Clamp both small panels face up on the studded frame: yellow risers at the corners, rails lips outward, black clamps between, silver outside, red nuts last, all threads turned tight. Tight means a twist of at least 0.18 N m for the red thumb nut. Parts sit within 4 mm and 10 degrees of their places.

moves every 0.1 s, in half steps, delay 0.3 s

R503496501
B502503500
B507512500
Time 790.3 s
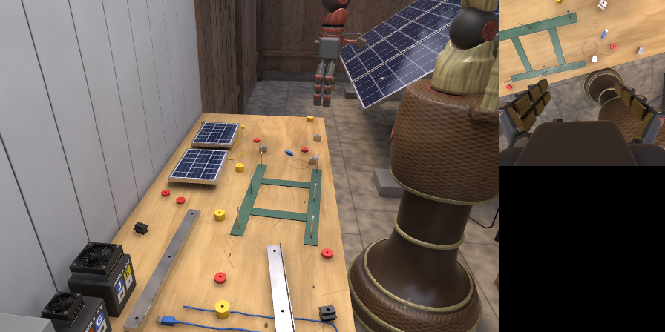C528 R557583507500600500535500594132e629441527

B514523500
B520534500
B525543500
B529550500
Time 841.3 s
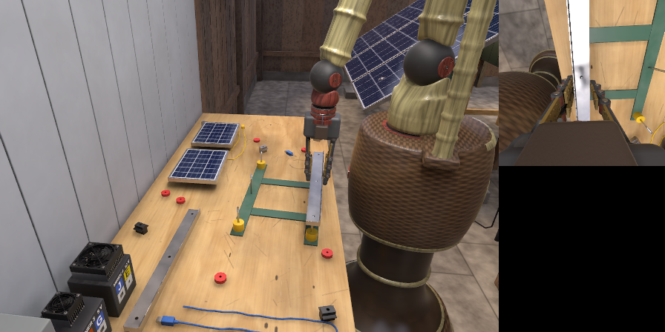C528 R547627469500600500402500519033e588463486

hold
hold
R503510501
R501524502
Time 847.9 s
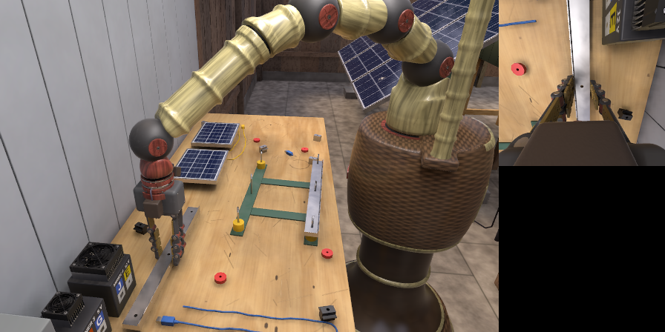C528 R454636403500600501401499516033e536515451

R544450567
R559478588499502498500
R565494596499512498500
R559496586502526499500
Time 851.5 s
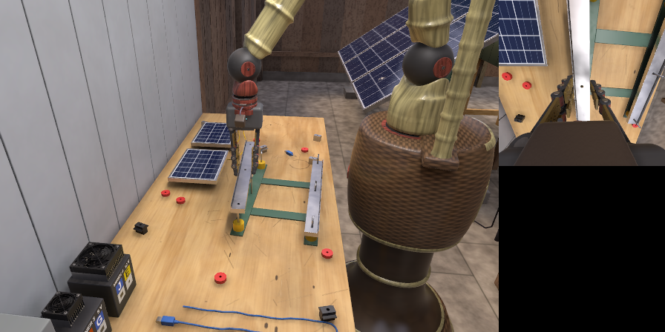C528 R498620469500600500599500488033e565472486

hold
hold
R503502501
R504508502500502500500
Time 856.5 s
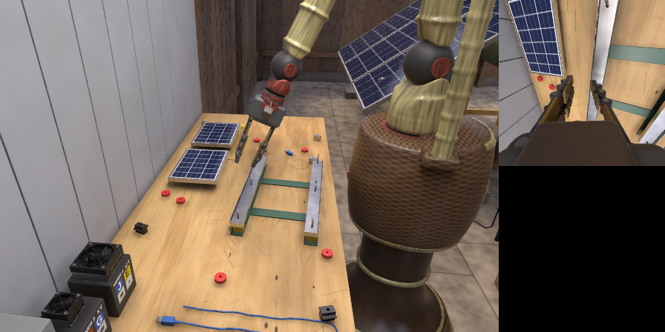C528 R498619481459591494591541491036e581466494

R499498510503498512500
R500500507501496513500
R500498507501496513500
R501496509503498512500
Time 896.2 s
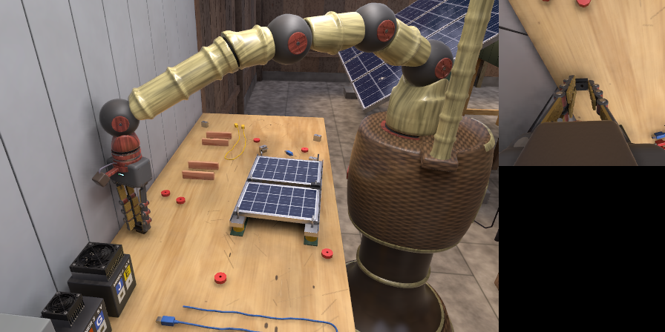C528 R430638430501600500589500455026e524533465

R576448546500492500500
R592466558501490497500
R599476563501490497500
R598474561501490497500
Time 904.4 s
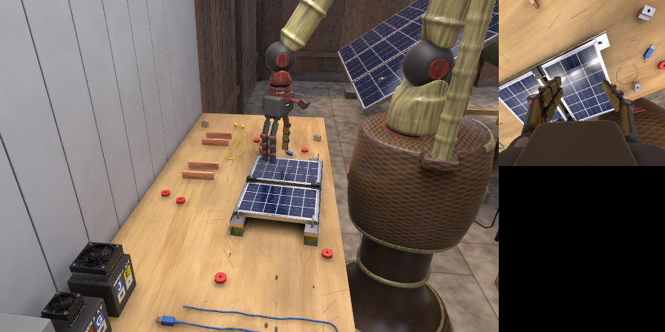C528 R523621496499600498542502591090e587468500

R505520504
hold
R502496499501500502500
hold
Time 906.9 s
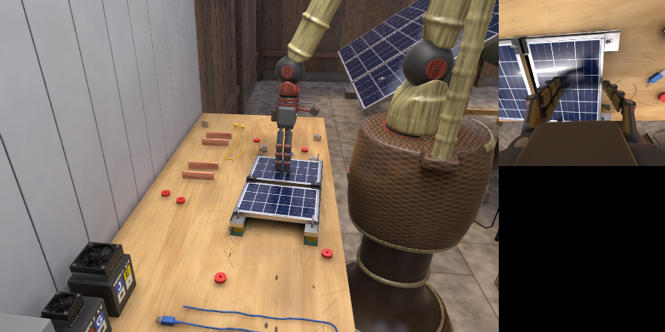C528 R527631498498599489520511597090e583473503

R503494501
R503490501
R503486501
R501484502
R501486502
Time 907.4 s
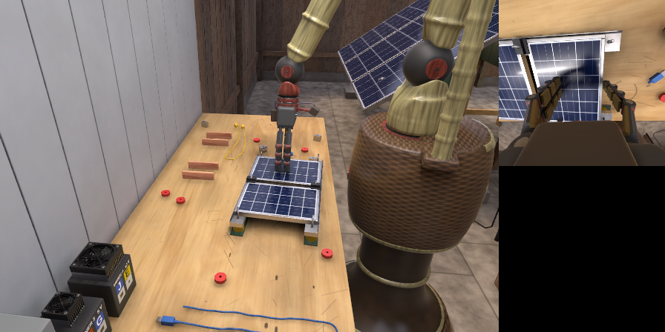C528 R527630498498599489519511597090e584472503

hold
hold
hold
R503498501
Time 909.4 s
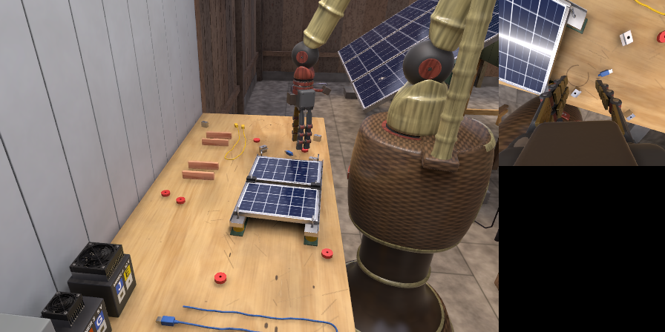C528 R544626532499600498465502594051e597468512

R559514614503448498500
R559514605503450498500
R553512594504454500500
R540508572504466500500
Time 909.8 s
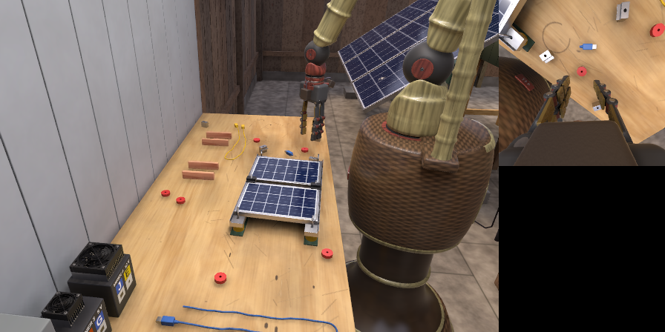C528 R555628552499600498436501577051e599469519

R526504548503478498500
R513500522
R504498507503496498500
hold
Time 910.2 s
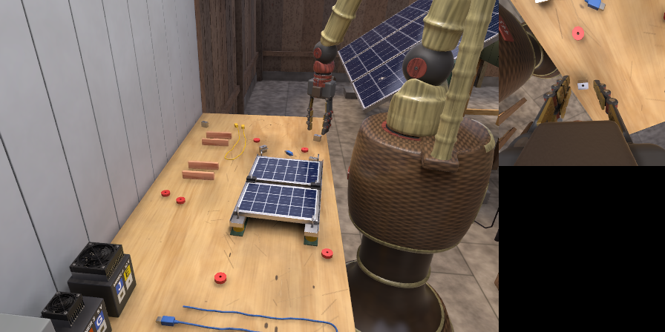C528 R565631571499600498416500554051e600472531

hold
hold
hold
hold
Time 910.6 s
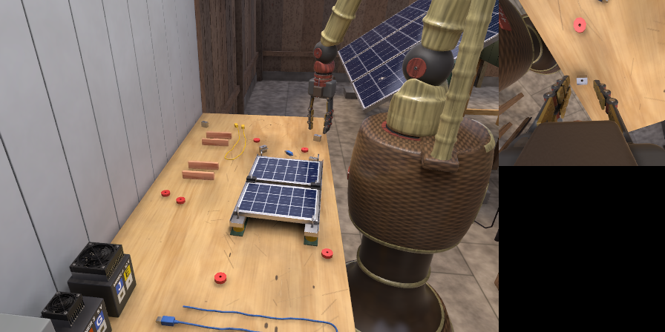C528 R566631572500600500415500552051e600472531

hold
R501496497
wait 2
R502498499
R502506499500500500492
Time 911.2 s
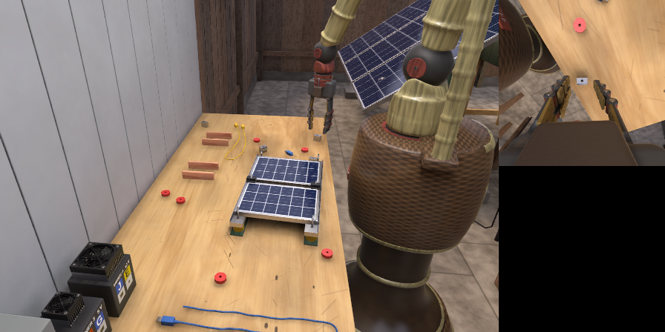C528 R566631572500600500415500552051e600472531

R502518499
R500528500
R500532500501498502500
R502524499501498502469
R502512499
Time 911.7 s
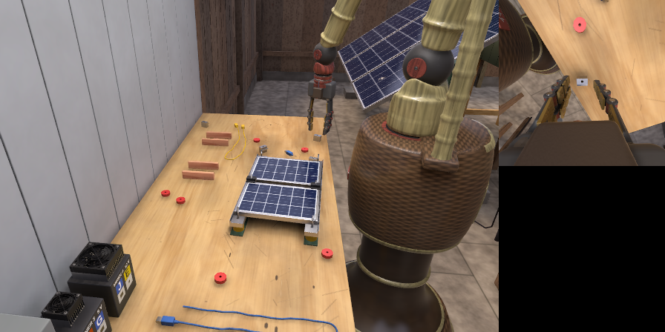C528 R566633572500600500415501552050e599473532

R502502499
hold
hold
hold
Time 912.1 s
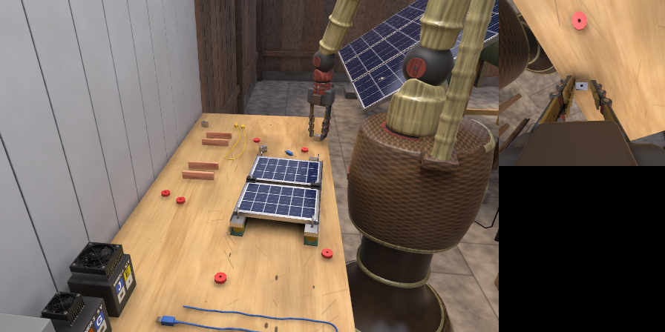C528 R565639572500600500414500551029e596477535

R501482497500502500500
R499464491500508500500
R497450474500528500500
R494448455500552500500
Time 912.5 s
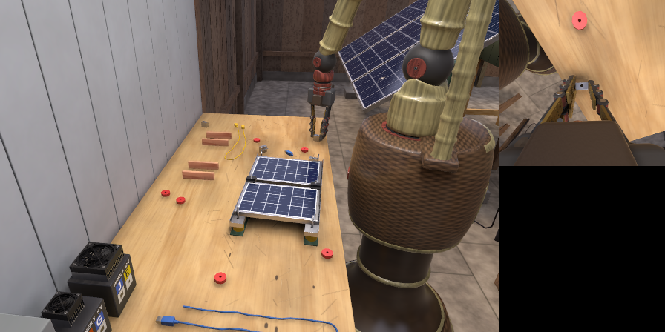C528 R566639572500600500414500551027e596477535

R491458441500570500500
R491472433498578501500
R490480432498582501500
R488480433497582499500
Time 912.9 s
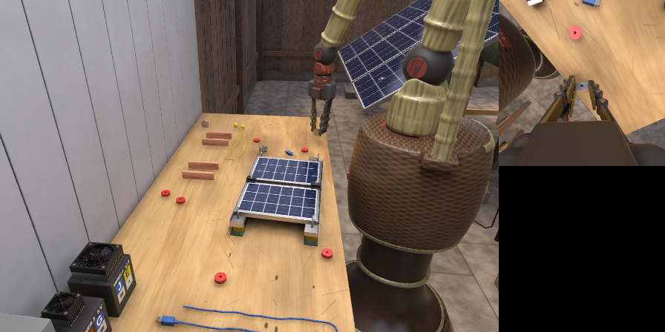C528 R564629565500600501431499573026e601470524

R490482432497582499500
R490482432497582502500
R490482432497582502500
R491482433498582501500
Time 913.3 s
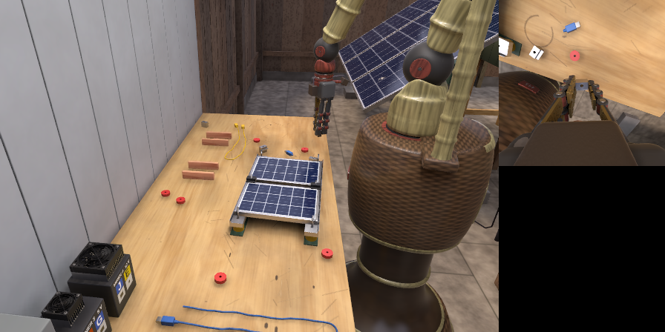C528 R562625551501600501484499599026e604466516

R491482433498582501500
R490482432498582501500
R488480433497584502500
R490482432497584502500
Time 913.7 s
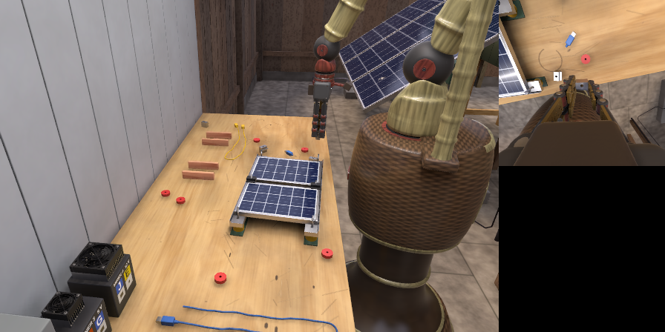C528 R560622537500600501544499590026e609464509

R490486432496582500500
R491490433497582499500
R489496434498580501500
R491500438498576501500
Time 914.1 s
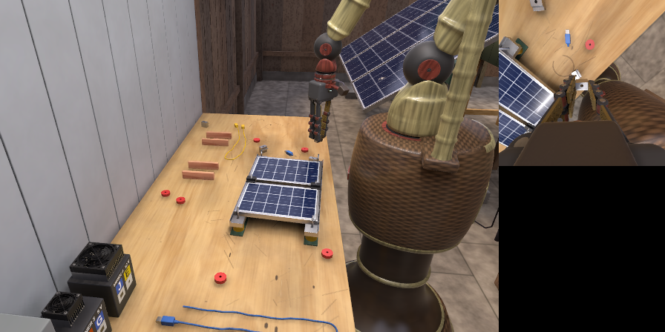C528 R557618522500600501588500548026e612462504

R494502450497560502500
R497502467497542502500
R500500484497522499500
hold
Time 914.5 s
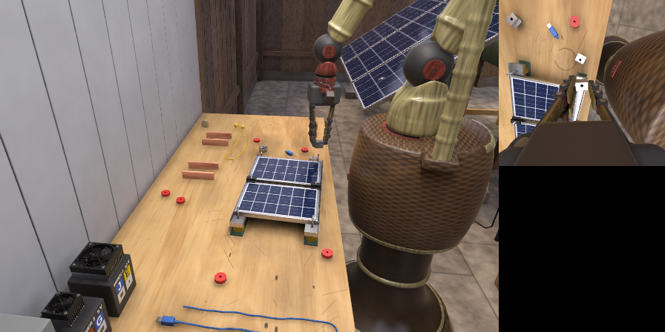C528 R555618510500600501600500500026e612461502

hold
R501498502
hold
hold
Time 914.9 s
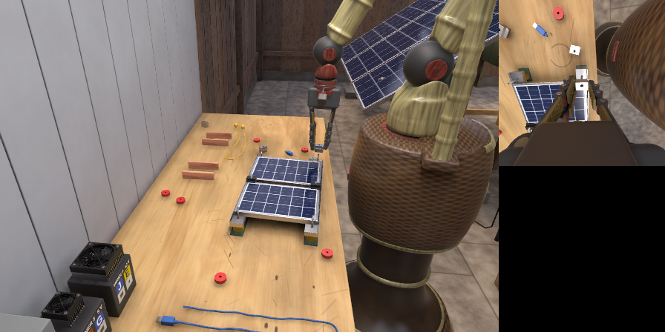C528 R555618505501600500598499480026e611462502

Re516508500
hold
R504496502
hold
R501498502
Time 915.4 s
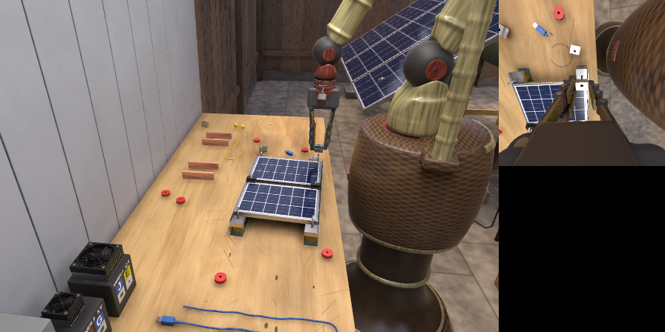C528 R554618505500600500598500480026e612462502

hold
R503502501
R503506501
R503510501499500503500
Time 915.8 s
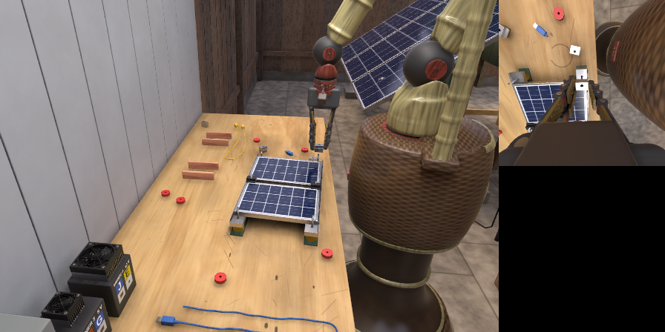C528 R554619505501600500598499480026e612462502

R503510501
R503510501
R503508501
R503506501
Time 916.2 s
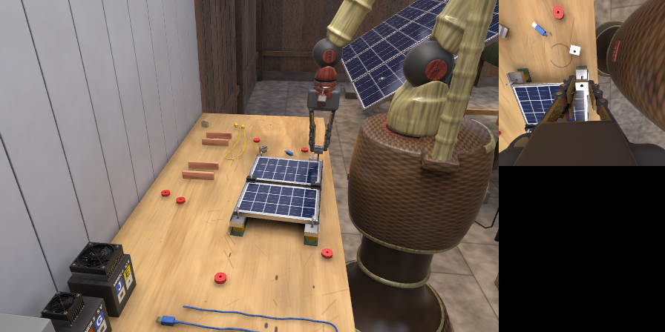C528 R555621505500600500598500480026e610463502

hold
hold
R501496502
hold
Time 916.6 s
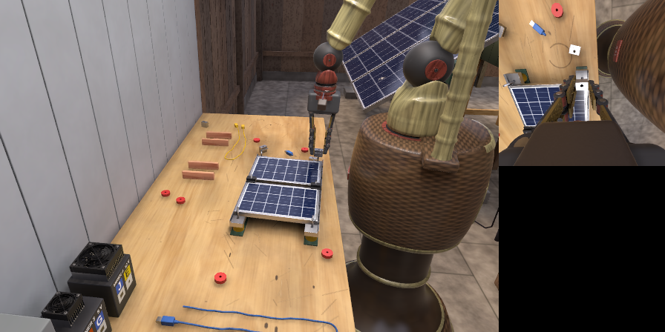C528 R555623505500600500598500480026e608464502

R501502502
R503514501
R503520501
R503520501
R503512501
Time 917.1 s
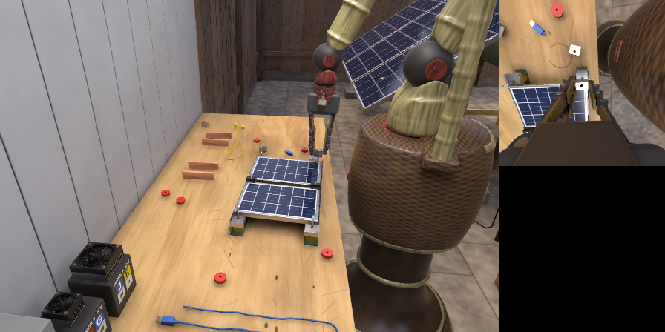C528 R555624505500600500598500480026e607465502

Re497510499
R501498502
hold
hold
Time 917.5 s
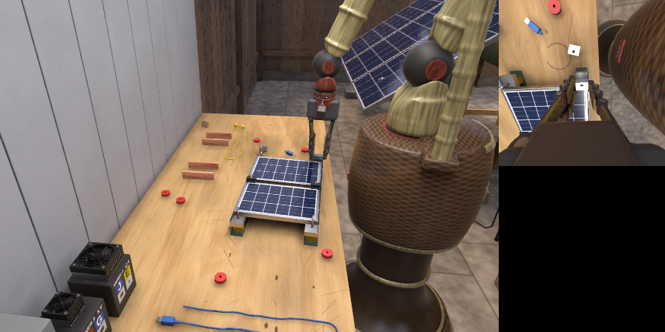C528 R555628505500600500598500480026e604466502

R503502501500500500514
R503504501
R503502501
hold
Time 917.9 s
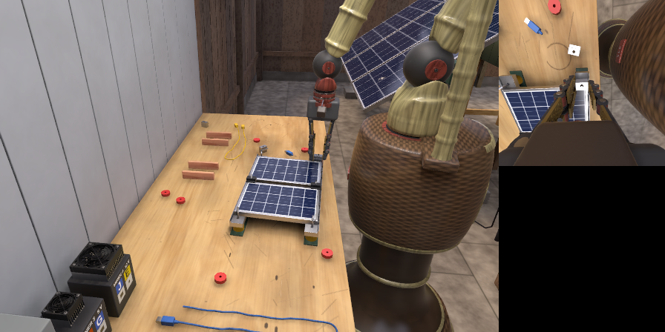C528 R555628505500600500598500480026e604466502

R503498501
hold
hold
hold
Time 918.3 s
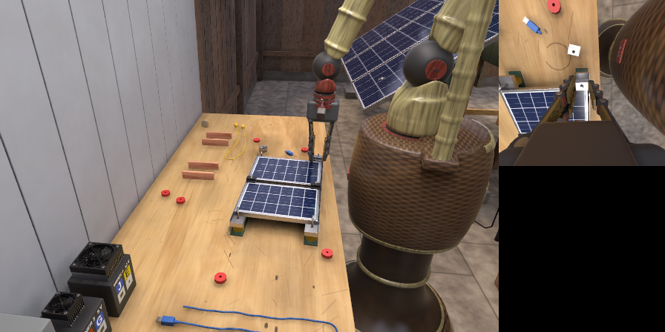C528 R555629505500600500598500480031e603467502

hold
R502478503
R502462511500504500511
R501458537500516500500
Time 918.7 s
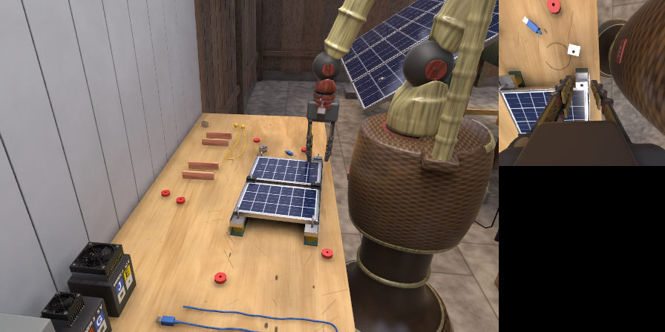C528 R555629505500600500598500480040e603467502

R501470562500526500500
R499500577500532500500
R498532575502532499500
R500548548502520499500
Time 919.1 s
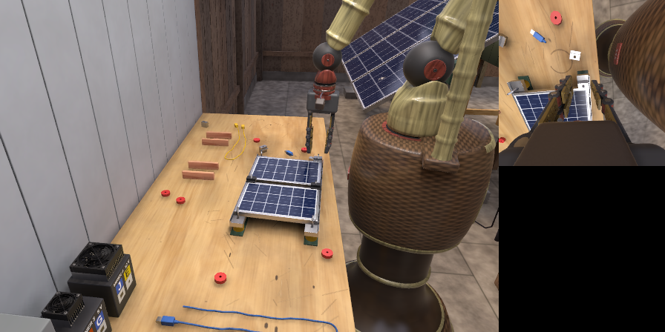C528 R554622512499600499596501470045e609464504

R502542520502508499500
R505524504
hold
R503498501501500502500
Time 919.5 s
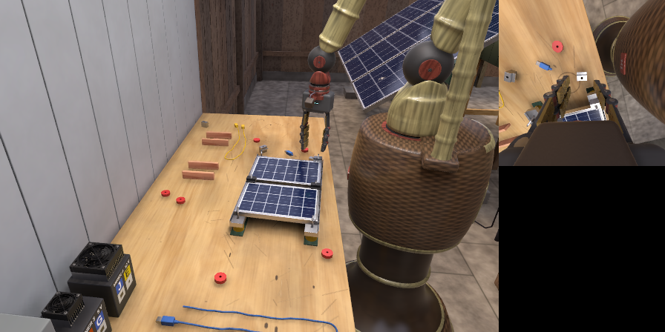C528 R554630523500600499590499456051e600468509

hold
R501500502500500500492
R501512502
R501526502
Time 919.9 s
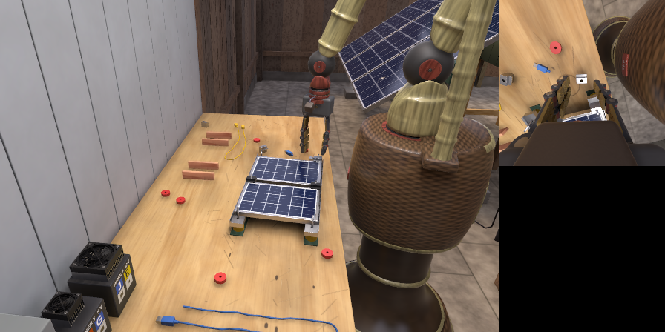C528 R554631523500600500590500456051e599468509

R501532502
R503528501501498502465
R503518501
R504508500
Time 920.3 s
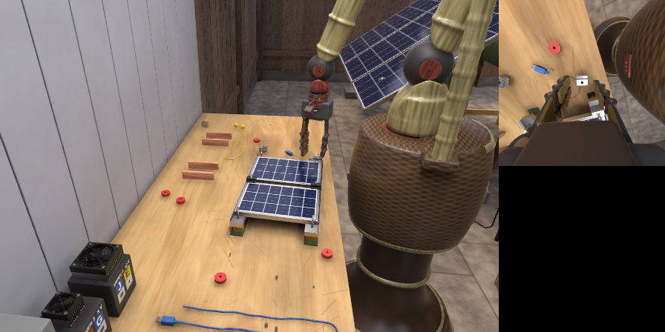C528 R554636523500600500590499456043e594471511

hold
R503498501
hold
hold
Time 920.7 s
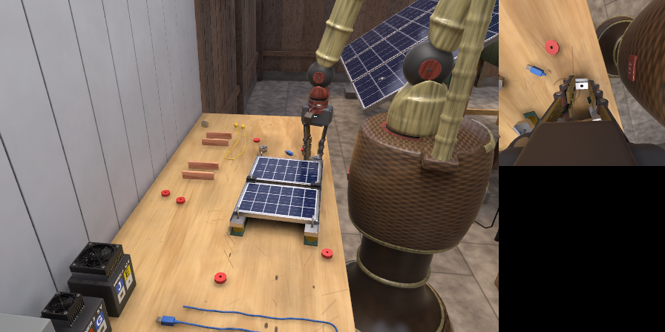C528 R554639523500600500590500457027e592473511

R503480501
R503460501
R503430501e559466482
R501410497e578462475
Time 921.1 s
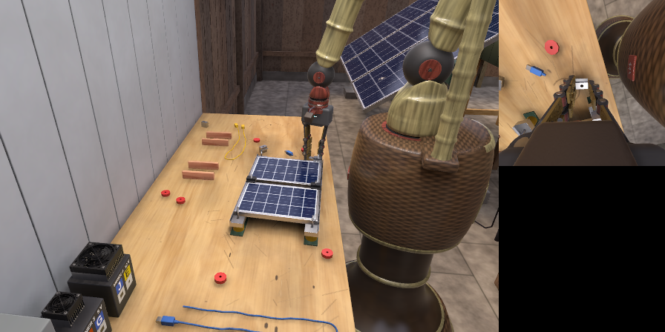C528 R554639523500600500590500457026e592473511

R498412476499498498500
R492432447499496498500
R486462413499494498500
R482484390497492499500
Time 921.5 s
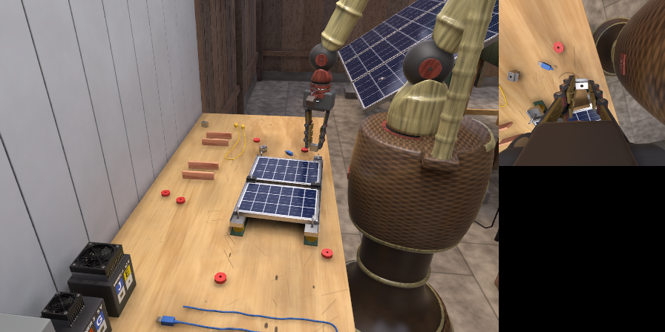C528 R554623522499600500590501457026e605466507

R483496380497490499500
R484498377496490500500
R484498377496492500500
R484498377496492500500
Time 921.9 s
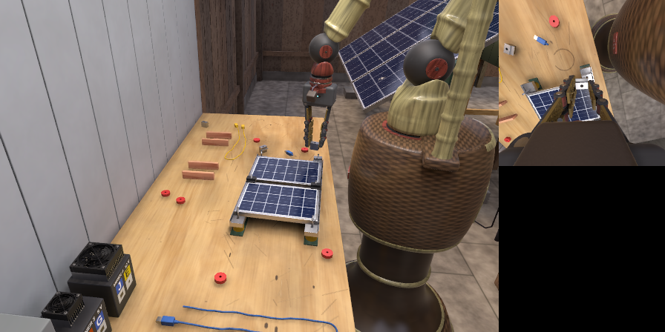C528 R550617500500600502592501462026e611462500

R484498377496490500500
R483498376496490500500
R481496377496492500500
R482496378496492500500
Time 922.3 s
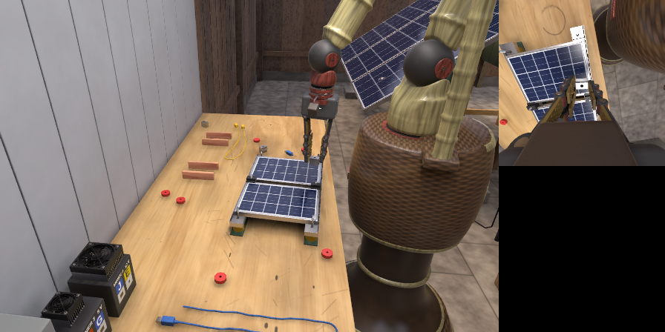C528 R546617474500600502595501468026e605463494

R484498377497492499500
R485500379497490499500
R483502385497490499500
R485502395496492500500
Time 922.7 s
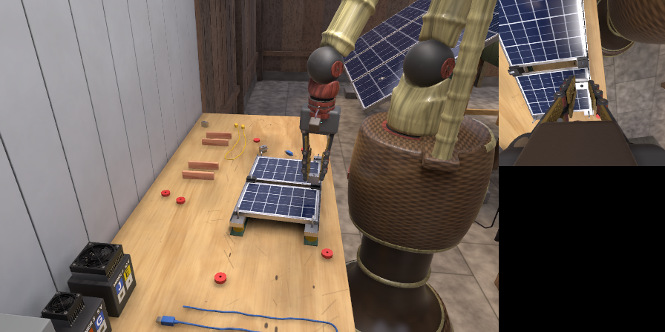C528 R542617448500600501597501474026e597466483

R490504420
R495504447498496501500
R499500475
hold
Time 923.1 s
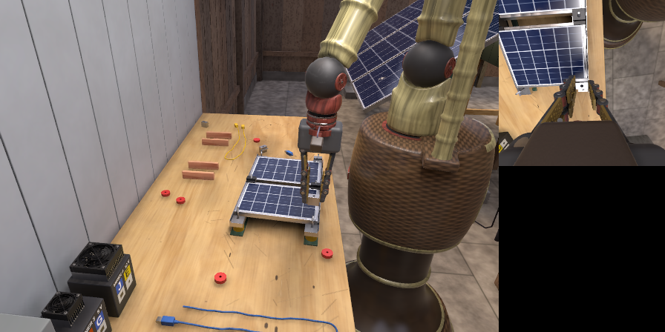C528 R538618427500600501598500479026e591470472

hold
hold
R502504499
R502512499
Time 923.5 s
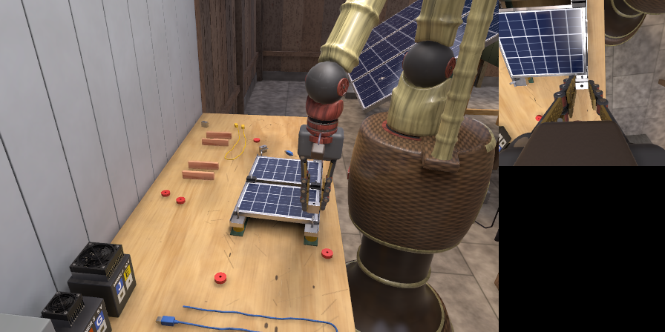C528 R538618423500600500598500480026e590471470

R502514499
R503510501498500501500e493514495
R503506501e494512497
R502508503
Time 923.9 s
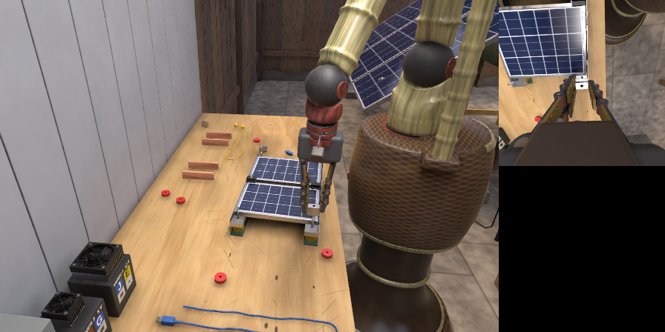C528 R538620423500600501598500480026e589471469

hold
hold
R502496499500500500500
hold
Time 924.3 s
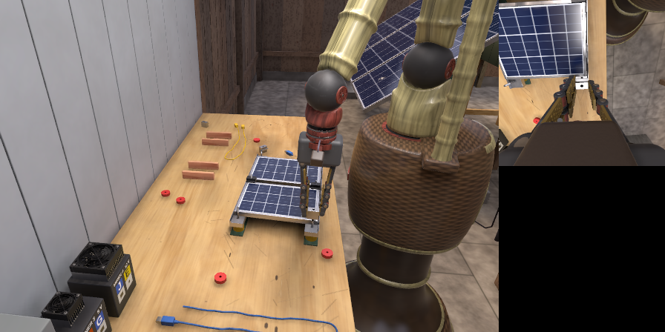C528 R538622423500600500598500480026e588473469

R503498501
R504508502
R504518502
R503522501
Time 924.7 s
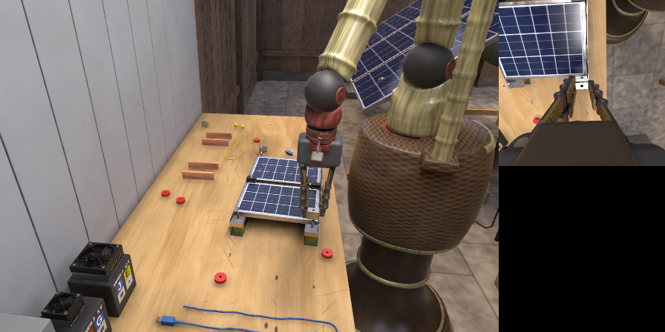C528 R538622423500600500598500480026e588473469

R502516499
R502506499
hold
hold
